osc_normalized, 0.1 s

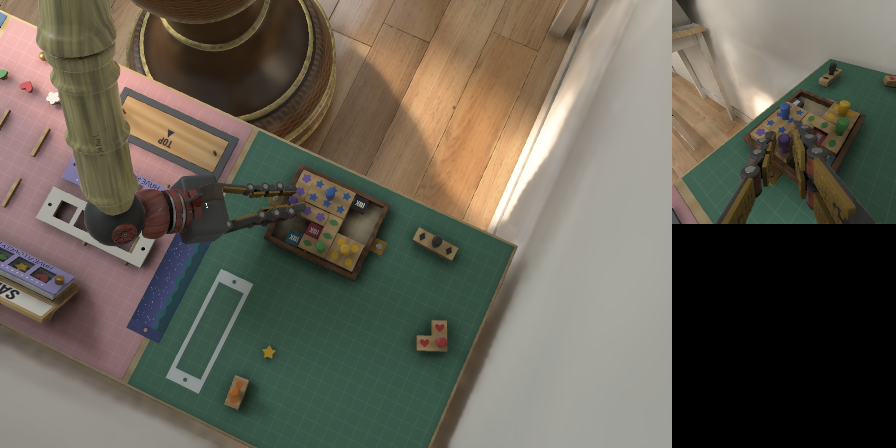R 465 390 53, -51 68 -53, 80 60 0, 21. Base. Camera 735 573 1310, -21 -8 -98, -37 93 1

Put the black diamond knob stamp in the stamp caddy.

[0.001, -0.001, 0.034, 0.000, 0.000, 0.000, 0.56, 0.000, 0.000, 0.000]
